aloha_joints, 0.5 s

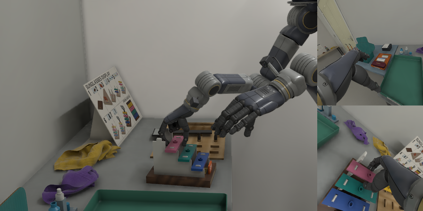R joints 0 37 -37 70 -10 -79 57, 597 -74 925, 1 0 -100, 93 -37 1, 46, tips 15 16 124, 23 76 125, 6 76 125, -10 42 57, -22 41 51. L joints 14 17 17 117 14 -75 7, 512 352 1100, 46 -15 -87, -80 -49 -34, 96, tips 15 12 123, 21 -106 124, 4 -106 125, -13 -107 122, -28 -104 102. Torso joints 692. Base. Camera 791 1337 1438, -10 -96 -26, -99 11 -4
[0.246, 0.289, 0.290, 2.040, 0.245, -1.309, 0.117, 1.00, 0.015, 0.012, 0.123, 0.021, -0.106, 0.124, 0.004, -0.106, 0.125, -0.013, -0.107, 0.122, -0.028, -0.104, 0.102, -0.002, 0.641, -0.653, 1.219, -0.172, -1.374, 1.002, 0.48, 0.015, 0.016, 0.124, 0.023, 0.076, 0.125, 0.006, 0.076, 0.125, -0.010, 0.042, 0.057, -0.022, 0.041, 0.051, 0.692, 0.000, 0.000, 0.000]

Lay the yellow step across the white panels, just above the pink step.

[0.246, 0.289, 0.290, 2.040, 0.245, -1.309, 0.116, 1.00, 0.015, 0.012, 0.123, 0.021, -0.106, 0.124, 0.004, -0.106, 0.125, -0.013, -0.107, 0.122, -0.028, -0.104, 0.102, -0.002, 0.668, -0.638, 1.274, -0.157, -1.445, 0.970, 0.63, 0.015, 0.009, 0.124, 0.023, 0.084, 0.125, 0.006, 0.085, 0.125, -0.010, 0.040, 0.063, -0.021, 0.039, 0.059, 0.693, 0.000, 0.000, 0.000]
